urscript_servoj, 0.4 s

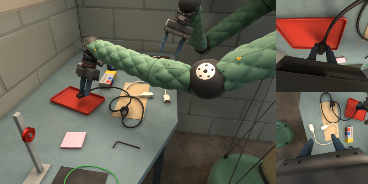R joints 34 25 -39 128 40 -111 148, 641 -62 244, 31 19 -93, 95 -2 31, 60. L joints 59 5 -57 52 27 -90 89, 1018 37 68, 22 28 -94, -79 61 0, 27. Torso joints 817. Camera 735 751 550, 4 -84 -55, -100 -6 2
servoj([0.5865, 0.4405, -0.6747, 2.2340, 0.7003, -1.9313, 2.5876]) # right
rq_move(115) # right
servoj([1.0345, 0.0876, -0.9957, 0.9019, 0.4748, -1.5777, 1.5537]) # left
rq_move(192) # left
set_torso([0.817])

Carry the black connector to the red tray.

servoj([0.5868, 0.4396, -0.6752, 2.2347, 0.6997, -1.9321, 2.5886]) # right
servoj([1.0589, 0.0209, -0.9719, 0.7476, 0.4454, -1.5618, 1.6642]) # left
rq_move(255) # left
